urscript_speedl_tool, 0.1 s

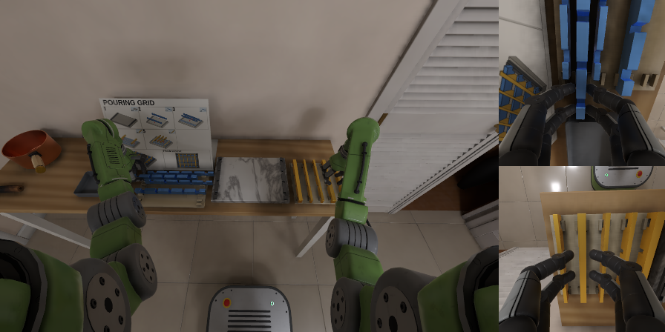R 329 644 417, 1 100 1, -100 1 1, 22, tips 18 -19 146, 18 19 146, -18 19 146, -18 -19 147. L -466 682 453, 0 100 1, -1 1 -100, 14, tips 18 12 147, 18 -18 148, -18 -15 147, -18 13 147. Base. Camera 712, 0 80 60, 100 0 0

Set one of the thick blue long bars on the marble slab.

speedl(in_tool([0.000, 0.000, 0.000, 0.00, 0.00, 0.00]), a=5) # right
rq_move(210) # right
set_thumb([0.000, 0.000, 0.000]) # right
set_index([0.000, 0.000, 0.000]) # right
set_middle([0.000, 0.000, 0.000]) # right
set_ring([0.000, 0.000, 0.000]) # right
speedl(in_tool([0.000, 0.000, 0.000, 0.00, 0.00, 0.00]), a=5) # left
rq_move(255) # left
set_thumb([0.000, -0.050, 0.003]) # left
set_index([0.000, 0.033, -0.013]) # left
set_middle([0.000, 0.028, 0.002]) # left
set_ring([0.000, 0.022, -0.008]) # left
set_base([0.000, 0.000, 0.00])
